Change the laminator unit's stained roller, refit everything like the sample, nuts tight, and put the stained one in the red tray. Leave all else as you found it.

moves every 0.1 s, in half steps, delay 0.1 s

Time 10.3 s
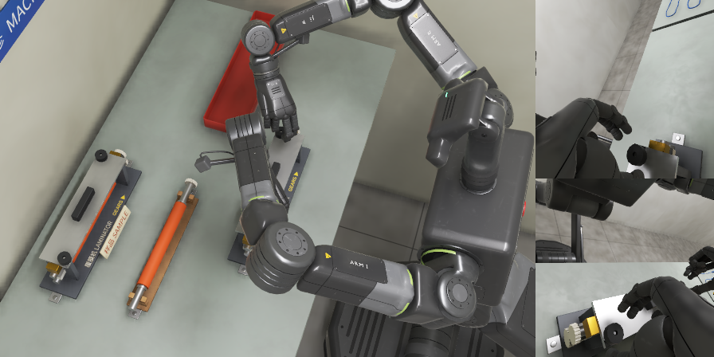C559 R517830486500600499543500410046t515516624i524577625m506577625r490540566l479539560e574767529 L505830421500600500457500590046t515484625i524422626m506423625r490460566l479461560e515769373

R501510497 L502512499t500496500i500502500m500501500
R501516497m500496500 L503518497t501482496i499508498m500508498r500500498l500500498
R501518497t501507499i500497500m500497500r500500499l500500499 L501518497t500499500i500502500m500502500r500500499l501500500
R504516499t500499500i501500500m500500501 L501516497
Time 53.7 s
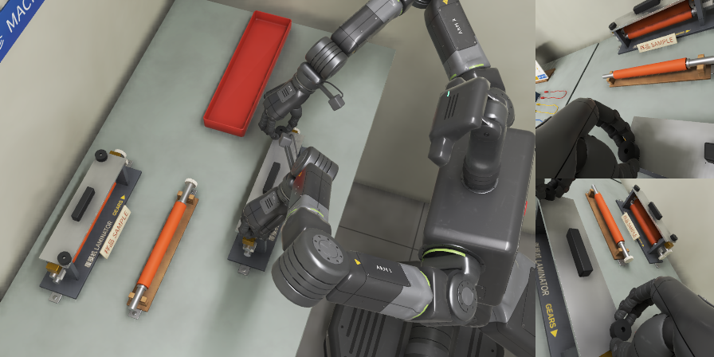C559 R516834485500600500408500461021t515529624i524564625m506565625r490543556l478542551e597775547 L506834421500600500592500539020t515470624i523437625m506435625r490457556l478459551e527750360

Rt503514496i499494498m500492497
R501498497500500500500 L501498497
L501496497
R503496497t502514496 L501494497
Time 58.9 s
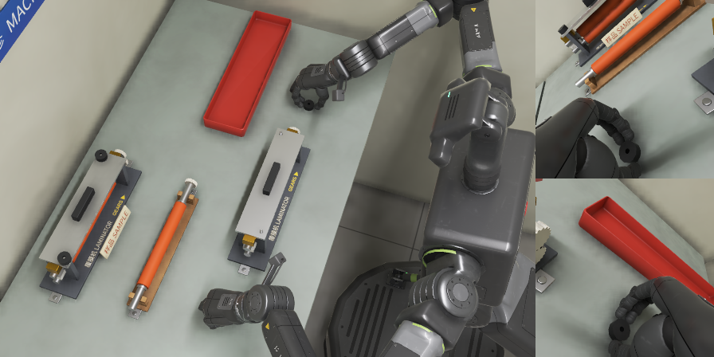C559 R535859525500600499405500531030t515524624i524569625m506570625r490543556l478542551e626794556 L488860381500600500595500469032t515477624i524430625m506429625r490457556l478459551e543794302

R491418465m500501500r500499503l501499506 L502470499i500488500r500502505l500500503
R481420441r501498504 L503466501r500501504l500500502
R474432422l501500504e432442486 L503462503r500502503l500500502
R471446411r500499503 L504460507r500500502
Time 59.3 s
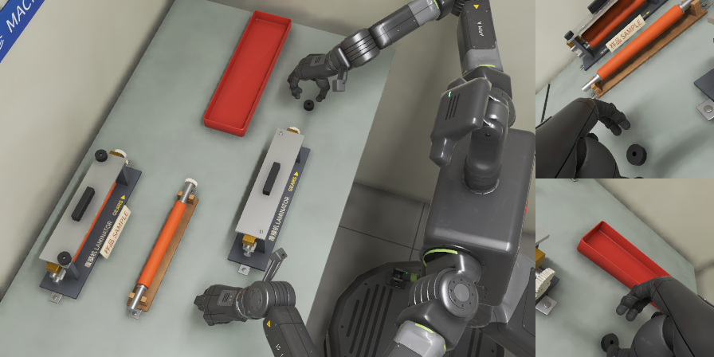C559 R533843519500600499405500531038t515520624i524573626m506574625r490540562l478539557e622788556 L488854381500600500595500469063t515492624i524414625m506414625r490459563l478461556e544793302

R469454405 L506458511r500500502l501500502
R467462399r500501501 L509460514
R466466397500500500500r500501501 L510458518
R468472397e403448443 L513462521l500500501
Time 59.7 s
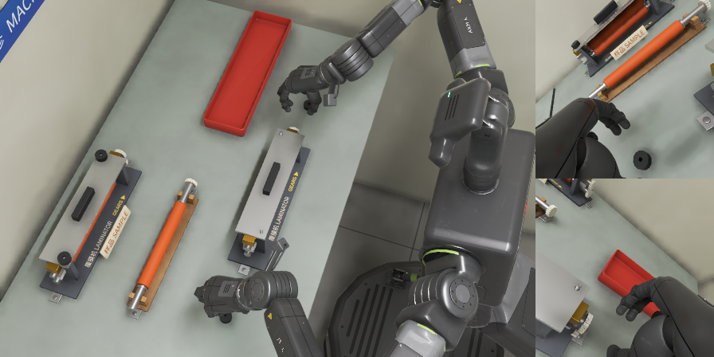C559 R526834500500600500405500531038t515520624i524573626m506574625r490539565l479540559e604777550 L489846383500600500595500469064t515493624i524414625m506414625r490459566l479461559e544791302

R468476397e407452436 L514462525
R468480397e410460431 L516464524e490474516
R467484395e412470424 L516466524
R468488397e419474419 L514472523
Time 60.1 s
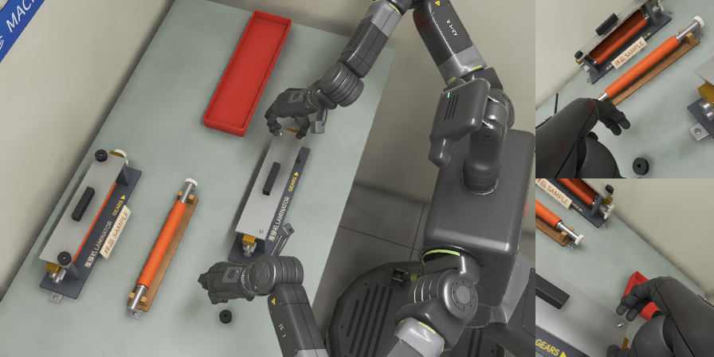C559 R519829479500600500405500531038t515520624i524573626m506574625r490540566l479540559e585767537 L491839388500600500595500469064t515493624i524414625m506414625r490459566l479461560e541787305

R468492397e424480416 L513478521
R473496412e438490426 L510482518
R480500433e456494443 L509484514
R490502463 L508488510
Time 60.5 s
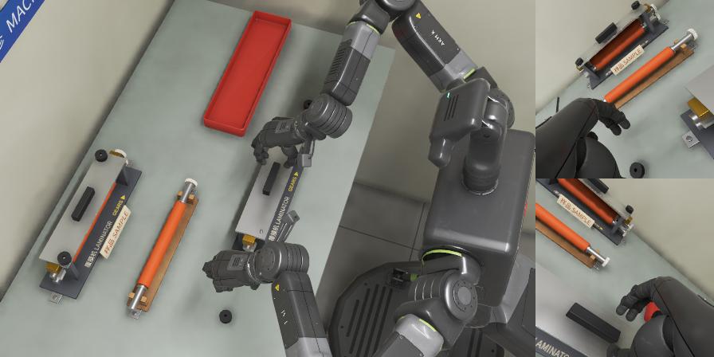C559 R512828458500600500405500531038t515520624i524573626m506574625r490540566l479540559e569763521 L493835391500600500595500469064t515493624i524414625m506414625r490459566l479461560e539783307

R498502486
hold
hold
hold
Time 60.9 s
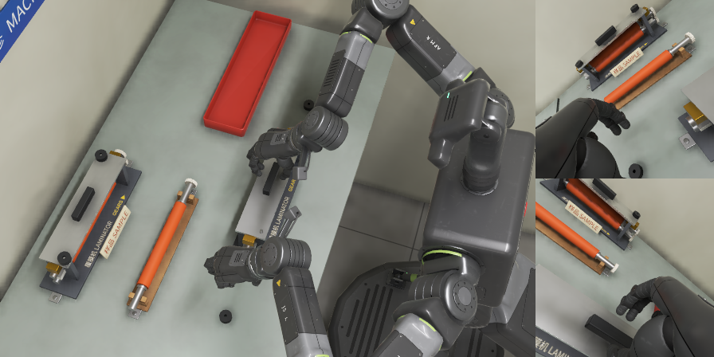C559 R511828453500600500405500531038t515520624i524573626m506574625r490540566l479540559e566762516 L494833393500600500595500469064t515493624i524414625m506414625r490459566l479461560e539782308

hold
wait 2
R503496503
hold
hold
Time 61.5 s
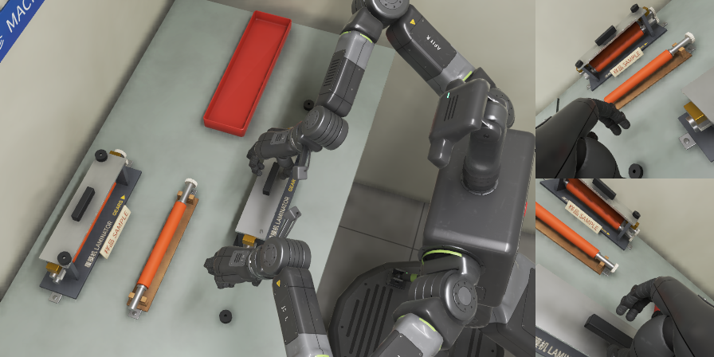C559 R511828453500600500405500531038t515520624i524573626m506574625r490540566l479540559e566762517 L494833393500600501595500469064t515493624i524414625m506414625r490459566l479461560e539782308

hold
R503512501t500503500i499496500m500497500
R501524502t500505500i499494500m500495500
R501528502i500494500
R503520501t500504500i500494500m500495500
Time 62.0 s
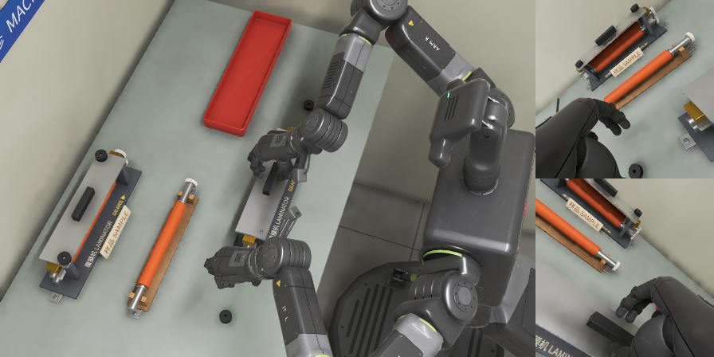C559 R511832453500600500405500531031t515524624i523568626m506570625r490540566l479540559e566764517 L494833393500600501595500469064t515493624i524414625m506414625r490459566l479461560e539782308

R504512501t500504500i500494500m500495500
R503508501i500494500m500495500
Rt500504500i500494500m500495500
Rt500504500i500494500m500495500
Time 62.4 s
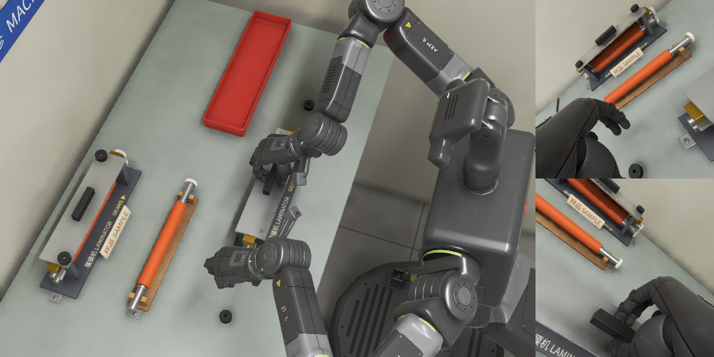C559 R511835453500600500405500531020t515528624i524561626m506564625r490540566l479540559e565765517 L494833393500600501595500469064t515493624i524414625m506414625r490459566l479461560e539782308

Rt500504500i500493499m500495500
Rt500504500i500499499m500495500
Rt500499500m500495500 L503498501
Rt500501500i499498500m500499500
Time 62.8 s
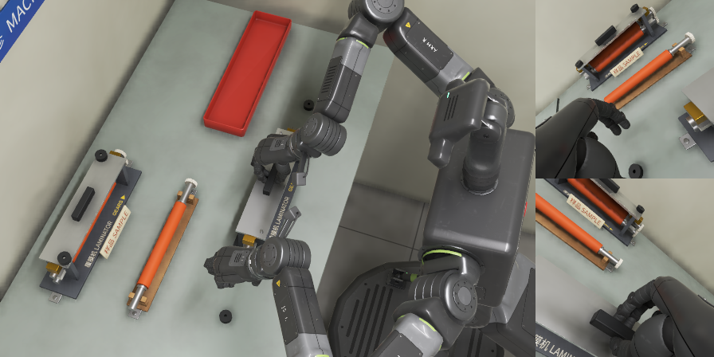C559 R510835453500600500405500531014t515530625i524559626m506559626r490540566l479540559e565765517 L494833393500600501595500469064t515493624i524414625m506414625r490459566l479461560e539782308

Rt500508498i499493499m500497498
Rt501515496i498491498m500495497r500500497l500500497
Rt502519494i498489496m500492496
Rr500500497
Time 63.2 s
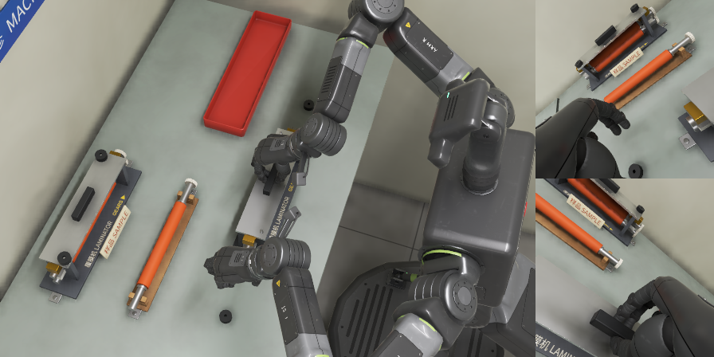C559 R511835453500600500405500531012t515531624i524557626m506558625r490540564l479540558e565765517 L494833393500600501595500469064t515493624i524414625m506414625r490459566l479461560e539782308

R503496501i498489496m499492496r500500497l501500498
R503494501l501501498
R503490501r500500497l501501498
R503486501r500500497l500500498
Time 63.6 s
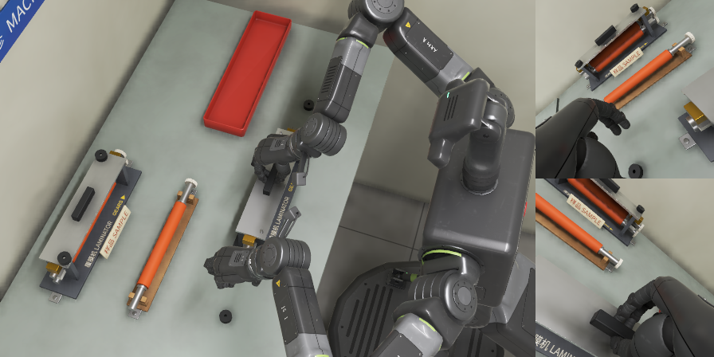C559 R511835453500600500405500531011t515531624i524557626m506558625r490540561l479540555e565765517 L494833393500600500595500469064t515493624i524414625m506414625r490459566l479461560e539782308

R504482499
R504476501r500501498l500500498
R503466501
R514458498
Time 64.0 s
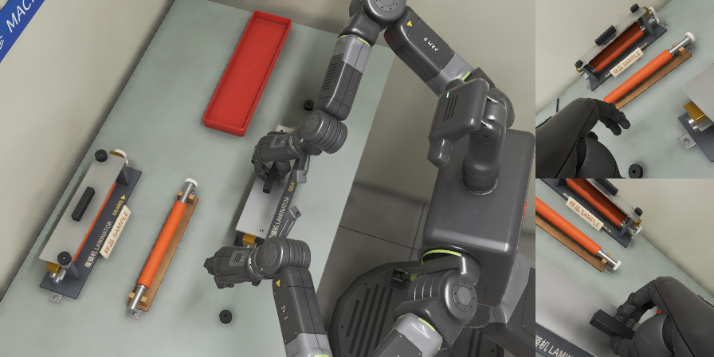C559 R511831453500600500405500531011t515531624i524557626m506558625r491540558l479540553e565764517 L494833393500600500595500469064t515493624i524414625m506414625r490459566l479461560e539782308

R535458491r499501499l500501499
R560470482
R579488476
R584516474t501518494m500493497r500501499l500501499e501484485
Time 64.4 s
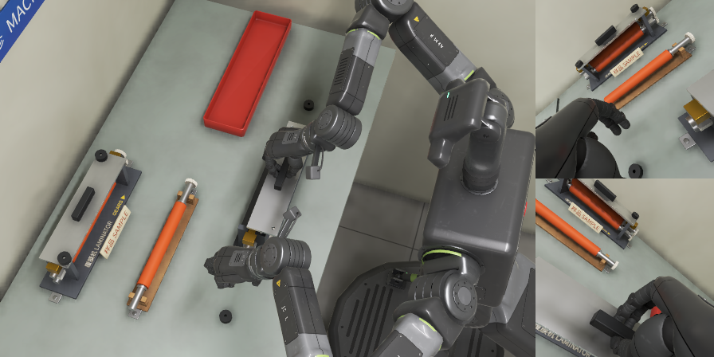C559 R519825451500600500405500531011t515531624i524557626m506558625r490541557l478541552e568760517 L494833393500600501595500469064t515493624i524414625m506414625r490459566l479461560e539782308

R577548477e486498477
R561576482e470518474
R546594487e458536469
R529600493e455548471
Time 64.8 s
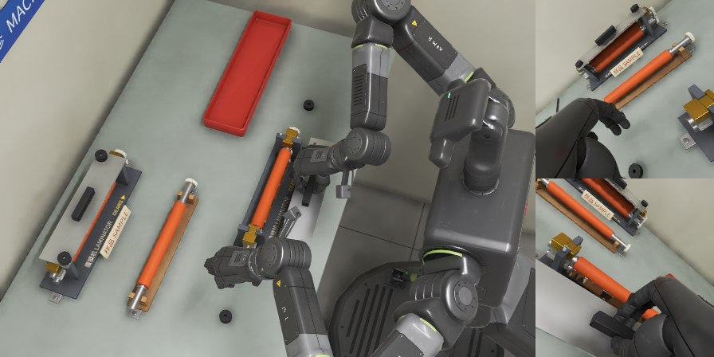C559 R533837446500600500405500531011t514532624i524557626m506558625r490542556l478542551e566760513 L494833393500600501595500469064t515493624i524414625m506414625r490459566l479461560e539782308

R518594496e457552472
R510580499e465548476
R506556500
R504532501
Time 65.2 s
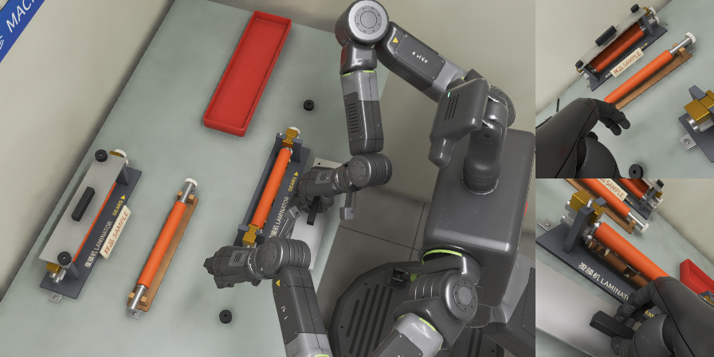C559 R536855445500600500405500531011t514532624i524557626m506558625r490542556l478542551e557769507 L494833393500600501595500469064t515493624i524414625m506414625r490459566l479461560e539782308

R503512501
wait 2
R503500501t502514496i499492497m500494497r500501500
Rt501505499i500497499m500498499
Rt500499500i500501500m500501500r500499500
R503498501t500499500i499502500m500501500r500499500
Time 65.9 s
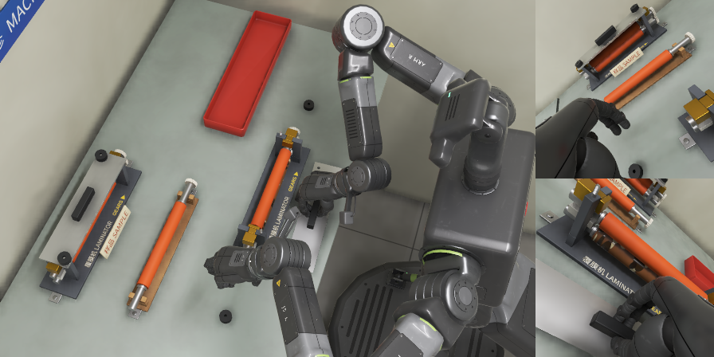C559 R536858445500600500405500531013t514530625i524557626m506559625r490543556l478542551e555773506 L494833393500600501595500469064t515493624i524414625m506414625r490459566l479461560e539782308

R501496502t500498500i499502500m500502500
R501492502t500498500i500502500m500503500
R503476501t500495500i500507500m500506500r500500501l500499501
R503462501t501490500i500513500m500511500r500498503
R503468501t501486500i500517500m500515500r500499506l501498505
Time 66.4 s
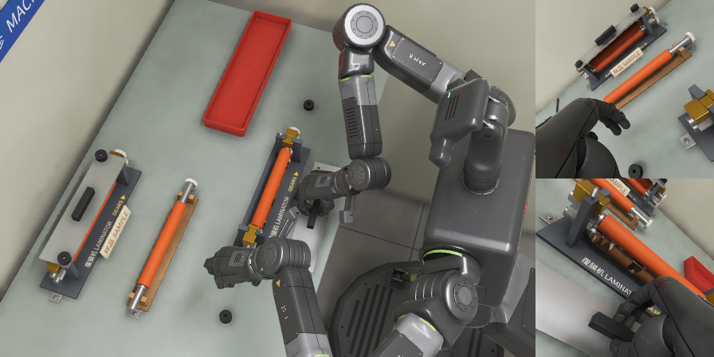C559 R536857445500600500405500531020t514527625i524561626m506562625r490542556l478542551e556771507 L494833393500600500595500469064t515493624i524414625m506414625r490459566l479461560e539782308

R503482501t501484500i500518499m500517500r500499504l500499503
Rt500486500i500515499m500515500r500500503l501499506
Rt500492500r500500502
Rt500497500r500500502l501499504
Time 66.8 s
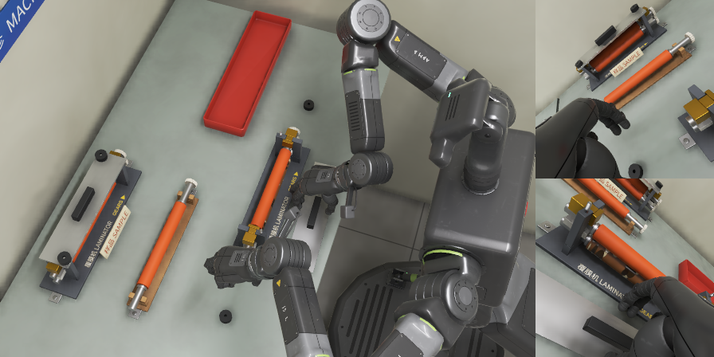C559 R536852445500600500405500531057t515510625i524582625m506582625r490540561l478540556e558769508 L494833393500600501595500469064t515493624i524414625m506414625r490459566l479461560e539782308

Rr500500502
Rm500501500r500500502
Rr500500502 Li499499500m500501500
Lt500504501i498494501m499512496
Lt500511500i495487500m499533479
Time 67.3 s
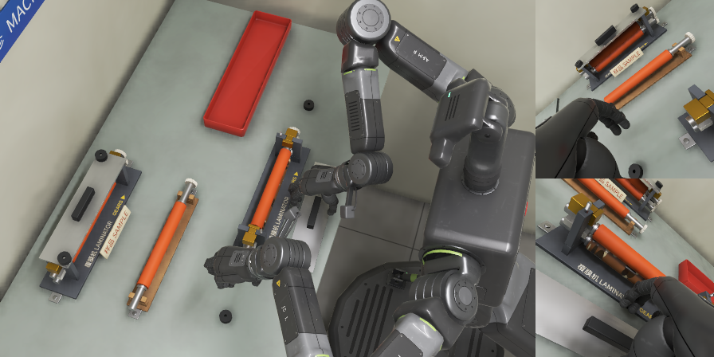C559 R536852445500600500405500531065t515507625i523586625m506586625r490540565l479539560e558769508 L494833393500600501595500469064t515493624i523413625m506415625r490459566l479461560e539782308

Lt500516499i493484498m500538461
Lt501515498i494488497m500527460
hold
Lm501503490
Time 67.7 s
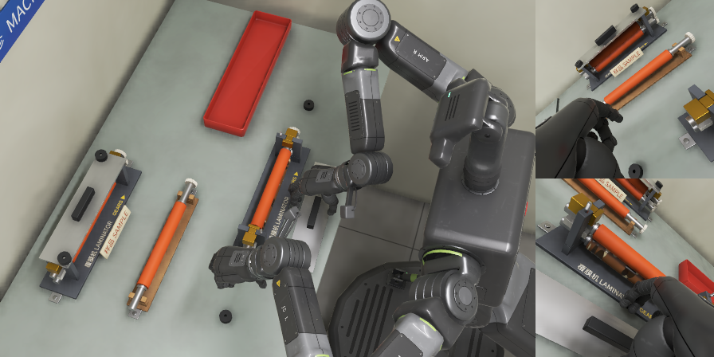C559 R536852445500600500405500531065t515507625i523586625m506586625r490540565l479539560e558769508 L494833393500600501595500469070t515511623i516396624m506455584r490459566l479461560e539782308

Li499499500m501501494
Lm500500495
hold
Rt500497500i499505501m499490497
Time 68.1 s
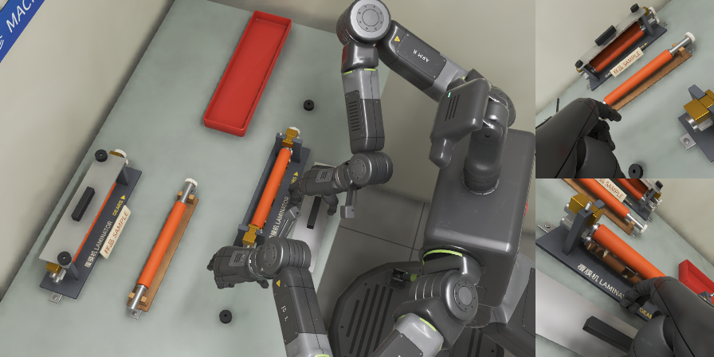C559 R536852445500600500405500531065t515507625i523586625m506586625r490540565l479539560e558769508 L494833393500600501595500469072t515513623i515394623m506457575r490459566l479461560e539782308

Rt500490500i496512501m499473486
Rt500485499i493516499m499464467
Rt500485498i493513497m500470457
Rt500490498m501484469
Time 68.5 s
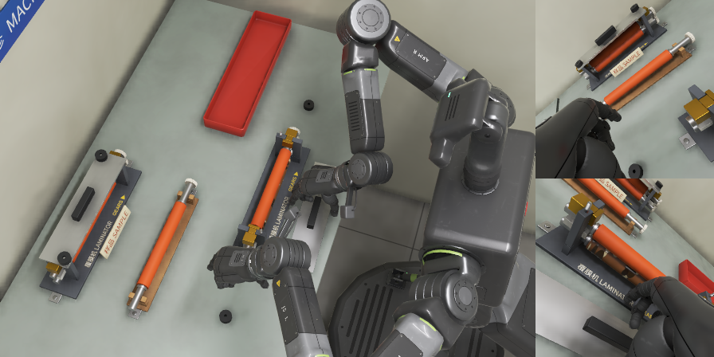C559 R536852445500600500405500531067t515495624i518601625m505553601r490540565l479539560e558769508 L494833393500600501595500469072t516513623i515394623m506457574r490459566l479461560e539782308

Ri498503499m501495487
Rm501498493
Rm500500495
hold
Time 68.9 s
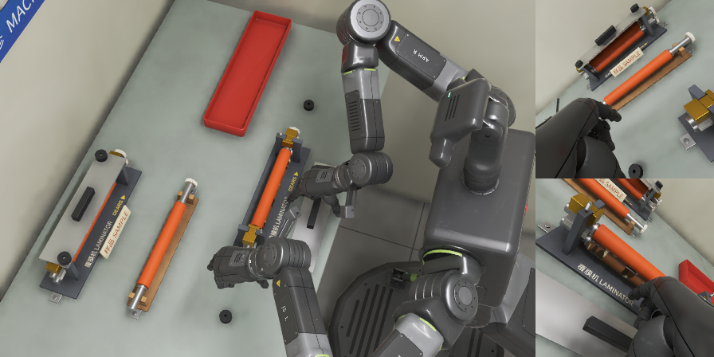C559 R536852445500600500405500531072t515488623i515606624m506543577r490540565l479539560e558769508 L494833393500600501595500469072t516513623i515394623m506457574r490459566l479461560e539782308

hold
R500478506t500510501i500496501 L504498511t499496501i500510502
R499458515t500515502i500491502 L507498521t499490502i500516502
R492444534496500501500t500516501i500489501 L508498531502500499500t500489501i500516501
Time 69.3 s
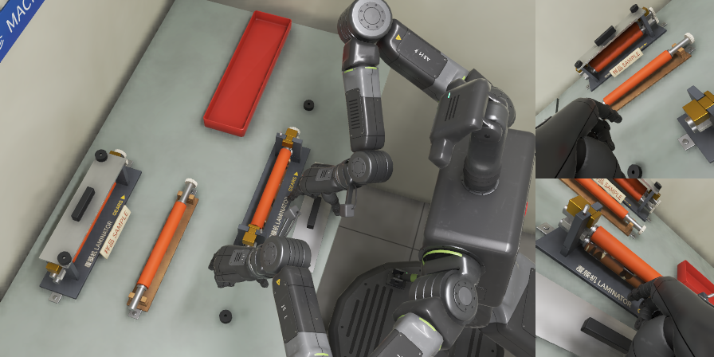C559 R535850446500600500405500531065t515493624i515603625m506543575r490540565l479539560e558768509 L494834394500600501595500469067t515510624i515400625m506457574r490459566l479461560e538782309

R488442552t500513500i500487500 L510498537504500499500t500487500i500512500
R482448567494500502500t500511500i500489500 L512498542504500499500t500490500i500512500
R478458575494500502500t500512500i500488500 L512500544506500500500t500489500i500511500
R478468579494500502500t500506500i500488500 L511500547506500500500t500488500i500505500
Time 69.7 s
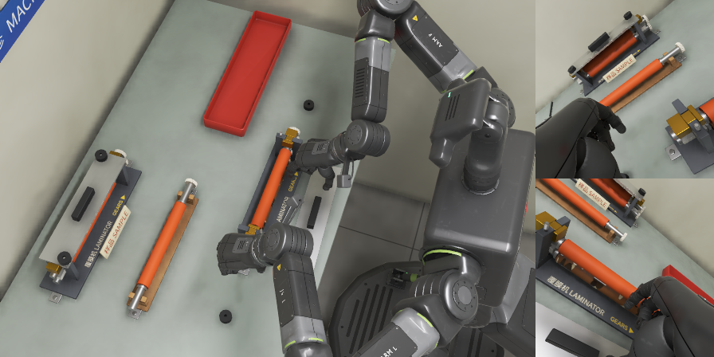C559 R532839456499600497405500531041t515510624i515587625m506543575r490540565l479539560e569764521 L496834401501600503595500469043t515495624i515418625m506457574r490459566l479461560e534779314

R476472582494500502500t500504500i500495500 L511500547506500498500t500489500i500504500
R477478583494500502500t500502500i500495500 L511498547506500498500t500496500i500507499
R478482585494502502500t500502500e572520558 L511498545506500498500t501481497i502525495m500500497r500500498l500500498e480488536
R478488581497502503500t500501500i500497500 L509500539506500498500t500499500i500499500m501500500r500501500l501500500e483486531
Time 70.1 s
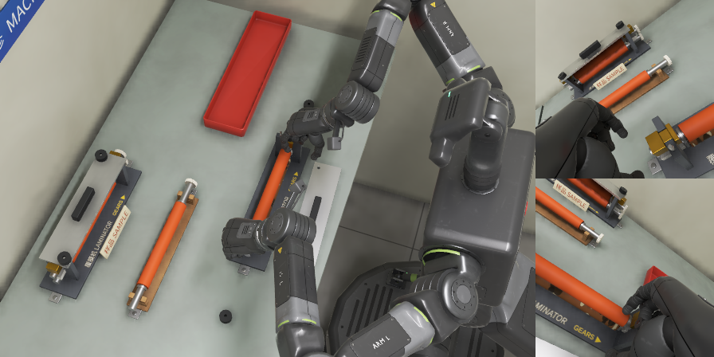C559 R527834473498600493405501531030t515516624i515578625m506543575r490540565l479539560e584767537 L498834411502600507595500469028t515484625i515426625m506457574r490459566l479461560e529777320

R479492576497500503500t501507499i501491499m500500498r500500499l500500498 L509500533t500501500i500493501m500500501
R483498558t500502500i500497500m500500499r500500501l500501500 L508498525i499487502r500500501l500500501
R490504539t500499500i499502500m500500501l500500501 L506498519
R496504518t500497500m500500501l500500501 L503498509502500499500
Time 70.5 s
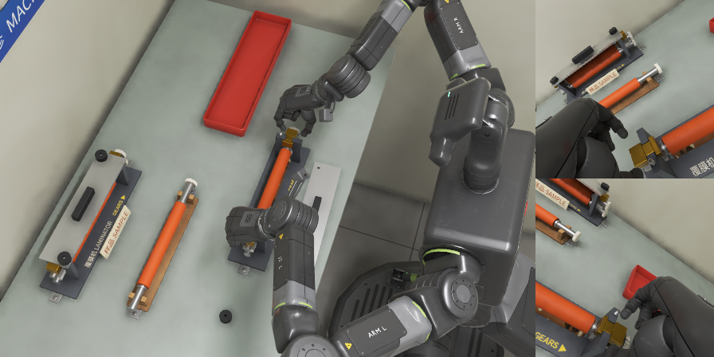C559 R523834487497599490405500531023t515520624i516572625m506543573r490540566l479539559e596772545 L499834418503600509595500469027t515482624i515424625m506457574r490460566l479461560e526775326

hold
Ri500501500
hold
hold
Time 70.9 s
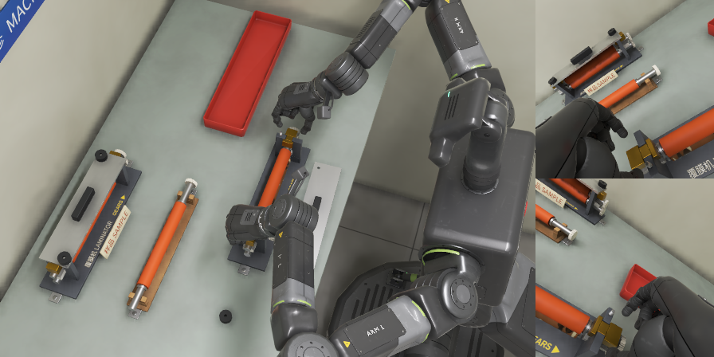C559 R522834488497600491405500531028t515517624i515576625m506543574r490540566l479539560e597773546 L499834418503599510595500469027t515482624i515424625m506457574r490460566l478461560e525775327

hold
hold
R501498497
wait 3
R500512500t500505500i500495500 L501512497t500494500i500505500
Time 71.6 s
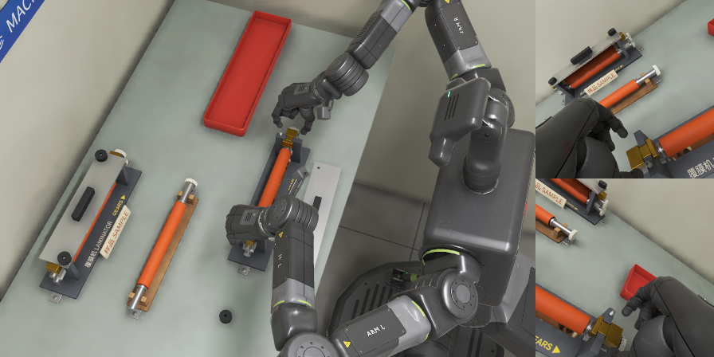C559 R522834488497600491405500531028t515517624i515576625m506543574r490540566l479539560e597773546 L499834418503599510595500469027t515482624i515424625m506457574r490460566l478461560e525775327

R500524500498502501500 L501524497
R501528502i500495500 L502528499i500505500
R503522501t500503500i500495500 L502520499t500496500i500505500
R502514499t500503500i500495500 L502512499t500496500i500505500
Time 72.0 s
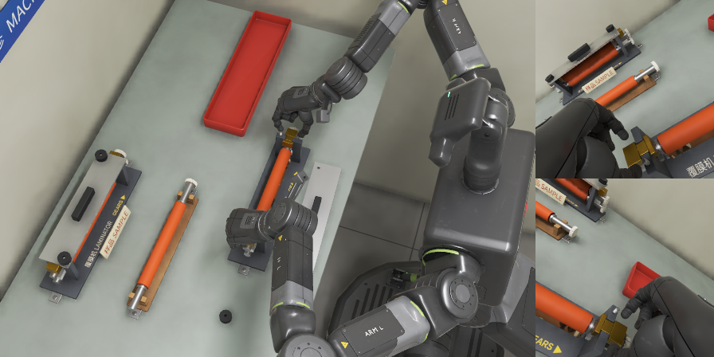C559 R522838488497599490405500532021t515522624i515572625m506543574r490540566l479539560e596775547 L499838418503599510595500469020t515477624i515428625m506457574r490460566l478461560e524777327

R502506499t500503500i500495500 L502506499i500505500
R502502499t500503500i500495500 Lt500496500i500505500
R502500499t500503500i500495500 L502500499t500496500i500505500
Rt500503500i500495500 L502500499t500501500i500505500
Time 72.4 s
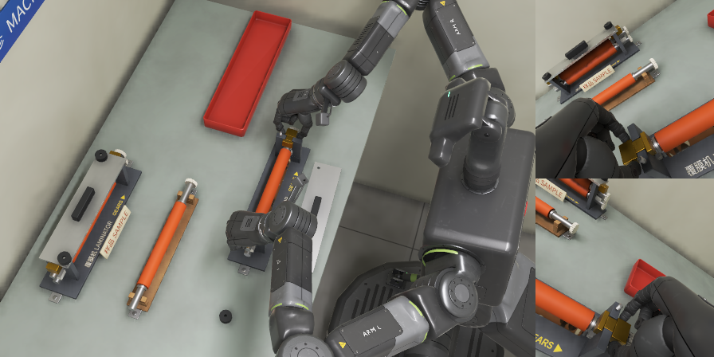C559 R522840488497599490405500532015t515525624i515566626m506543574r490540566l479539560e595776547 L499840418503599510595500469013t515474624i516434626m506457574r490460566l478461560e524778327

Rt500504500i500499500 Lt500496499i500505499
Rt500506499i501493498m500500499r500500499l500500499 Lt501488497i501511496m500500497r500500498l501500498
Rt501513497i502486495m500500497r500500497l500500497 Lt502480494i503517493r500500497
Rt501519494i503479492l501500497 Lt502480494i503518494m500500497r500500497l501500497
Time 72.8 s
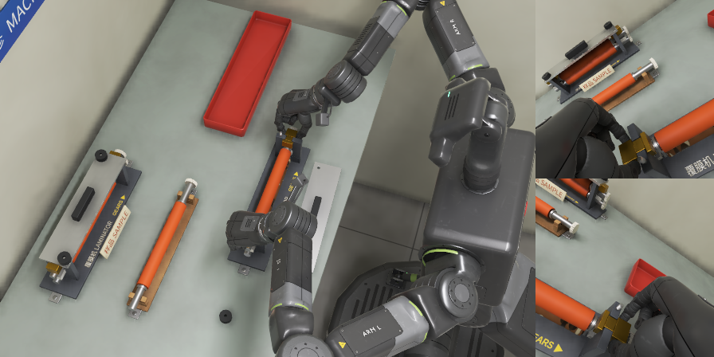C559 R522841488497599490405500532012t516526624i515564626m506543574r490540566l479539559e595776547 L499841418503599510595500469011t515473624i515436625m506457574r490460566l479461559e524778327

Ri503481493m500500497r500500497 Lt502480494i503518494m500500497r500500497
Rt501519494i503480493m500500497r500500497l501501498 Lm500500497r500500497l501500497
R502496499m500500497l500500498 L502496499m500500497r500500497
R502494499m500500497r500500497l500500498 L502494499m500500497r500500497l500500498
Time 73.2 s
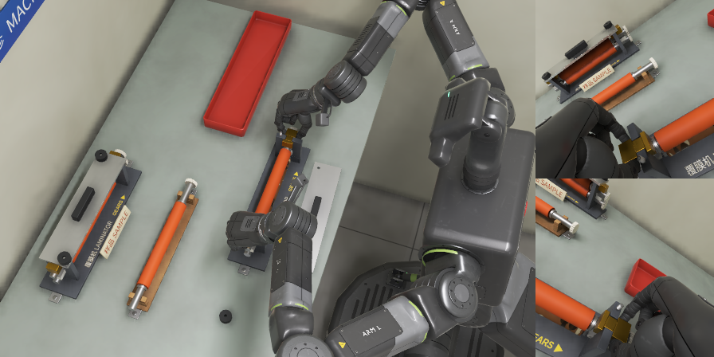C559 R522841488497599490405500532011t515528624i515563625m506544570r490540562l479539556e595776547 L499841418503599510595500469010t515471624i516436625m506457570r490460562l479461556e524778327

R502480499m500500497r500500497l500500498 L502480499m500500497r500500497l500500498
R502458499 L502462499
R501438504m500500497r500501497l500501498e518472496 L499448498m500500497r500499498l500499498e511476496
R502428512e525470498 L495446491e516476491
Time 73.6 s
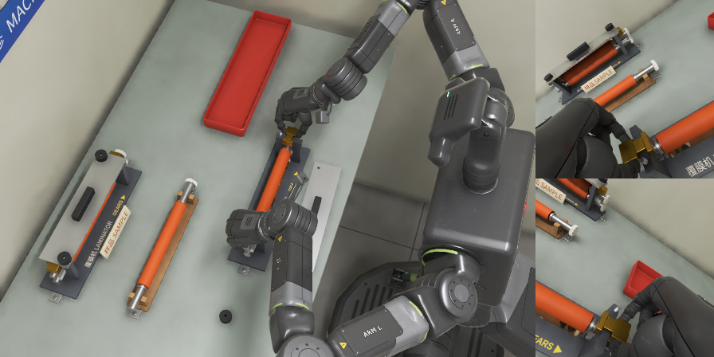C559 R522837488497599490405500532011t515527624i515563625m506544567r491540559l479540554e596775547 L499837418503599510595500469010t515471624i516436625m506457566r491460559l479461553e524777327

R502442527 L487462479
R501474542m500501498r499501499l500501499 L476492466m500499499r499499499l500499499
R500514557 L466524454
R499550568 L461550445
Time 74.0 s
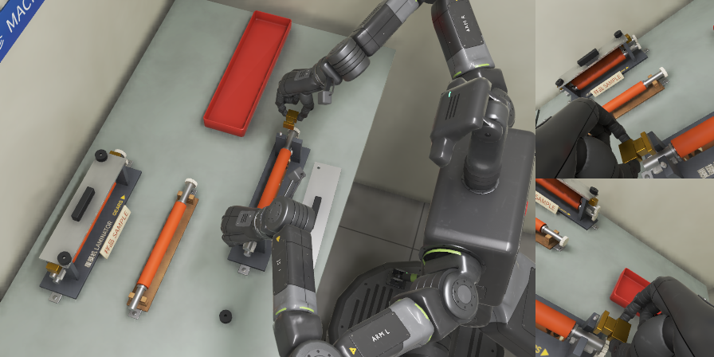C559 R522827493496599490405500532011t515527624i515563625m506544564r490541557l479541552e602772548 L496831414503599510595500469010t515471624i516436625m506456564r490459557l479460552e528775323

R500576571r500501499l500501499 L460568444m500499499r500498499l500499499
R503588566 L462576447e515542468
R502592558e522544516 L465578452e515536474
R502592546e512536511 L472576459e509534482
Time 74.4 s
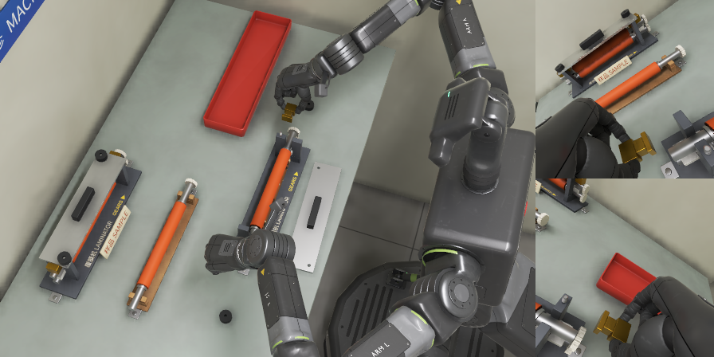C559 R522841507497599490405500532011t515527624i515563625m506545563r490542556l478542551e609782553 L488844404504599510595500469011t515471624i516436625m506455563r490457556l478458551e531784315

R502578531 L482566470
R502558514500498500500 L491548486
R501532504 L497524497501500502500
R502512499 L502510499
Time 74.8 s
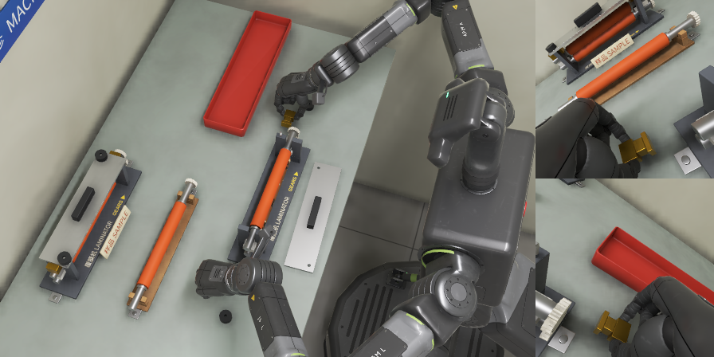C559 R522857514497599490405501531011t515527624i515563625m506545563r490542556l478542551e611789554 L483858398503599510595500469011t515471624i516436625m506455562r490457556l478458550e532790312

hold
hold
hold
R502500499t501514496i502485495r500501500 L502498499t501485496i502514496
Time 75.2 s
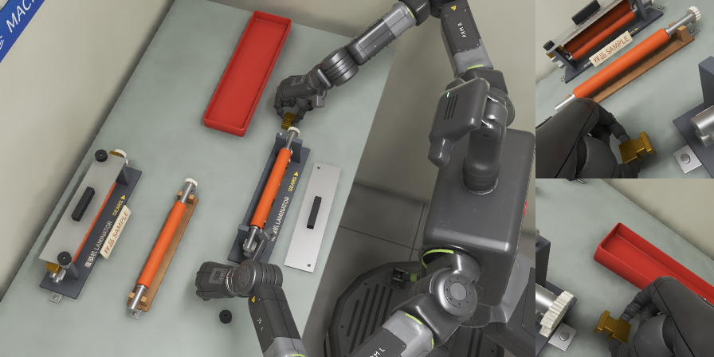C559 R522859514497599490405500531011t515527624i515563625m506545563r490542556l478542551e610790554 L483859397503599510595500469011t515471624i516436625m506455562r490457556l478458550e532791312

Rt501505499i501495499r500501500 L502500499t500495499i500505499
R502498499t500499500i500501500r500499500 L502498499t500501500i500499500
R502496499t500499500i500501500r500499500 Lt500502500i500499500
Rt500498500i500501500 L502494499t500502500i500499500
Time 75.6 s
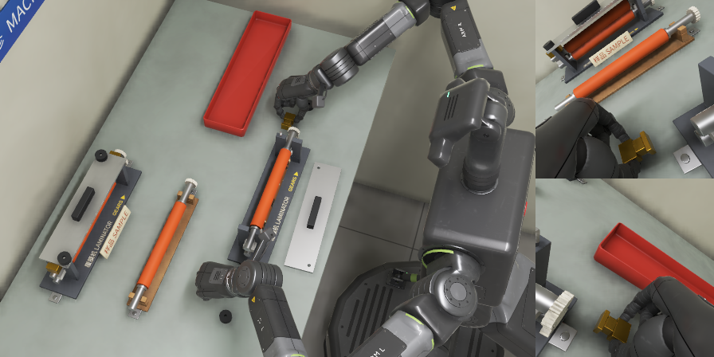C559 R522859514497599490405500531013t516526624i515564626m506545563r490543556l478542551e610790554 L483859397503599510595500469013t515472624i515435626m506455562r490457556l478458550e532791313

R500490500t500498500i500502500 L502490499t500502500i500498500
R502470499t500495500i500507500m500500502r500500501l500499501 L502472499t500505500i500494500m500501502r500501501l500501501
R503448497t500495500i500507500m500499505r500498503l501497503 L503454501t500505500i500494500m500501506r500501502l501503503
R504430486t500497500m500500506r500499506l501498505 L509442510r500502506l500501504
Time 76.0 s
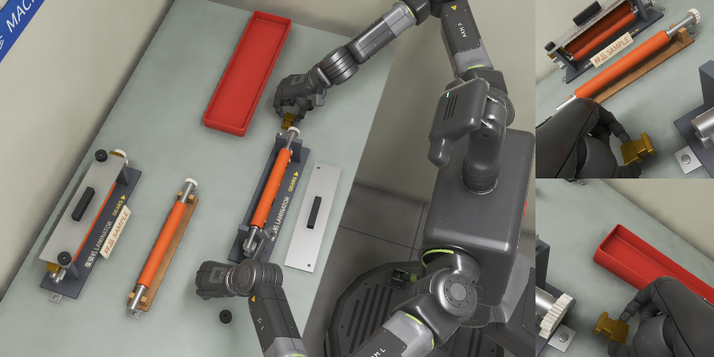C559 R522857514497599490405500531018t515524624i515567626m506545563r490542556l478542551e611789554 L483857397503599510595500469017t515475624i515432626m506455563r490457556l478458551e532790312

R502424474m500500506r500499504l500499503 L520442521t500502500m500500506r500501504l500501503e497472509
R503428451m500500506r500500503l500500502 L531446538m500500506r500503504l501500505
R502442430m500500502r500500502l500500503 L543452553r500502503l501501504
R504464417m500500502 L552464561r500501503l501500504e473466545
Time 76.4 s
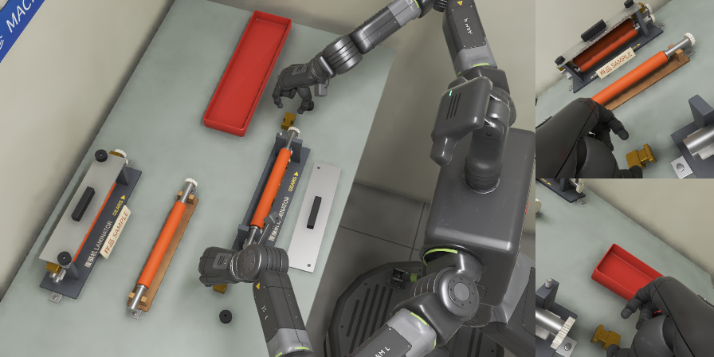C559 R522843509497599490405500531023t515520624i515573626m506544571r490540561l478540555e610782553 L487846402503599510595501469022t515479624i515427626m506456571r490460561l478460555e532785314

R503478415m500500502r500500502e443466473 L552470563m500500502l500500502
R505496431m500500502r500500502l500500502 L544478551r500499501
R503502453r500500502 L534484539r500499501
R505506475m500500501r500500502 L520492521r500499501
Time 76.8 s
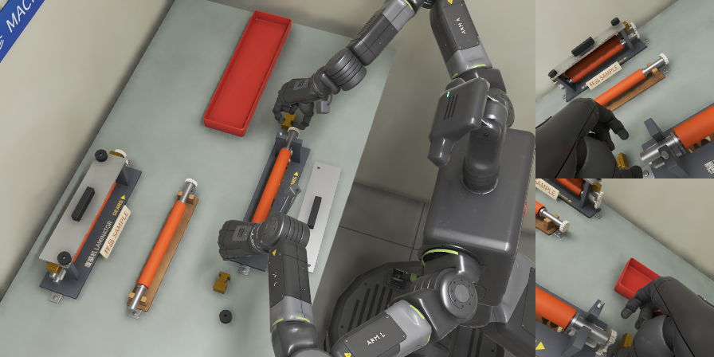C559 R522838493497599490405500531023t515520624i515573626m506544574r490540564l478540558e600776549 L496840414503599510595500469023t515479624i515427626m506456574r490461564l479461559e526779323

Rl501499501 Lr500500501
L503498501r500500501
hold
L502498499
R502506499t500504500i500494500 L502506499t500495500i500505500
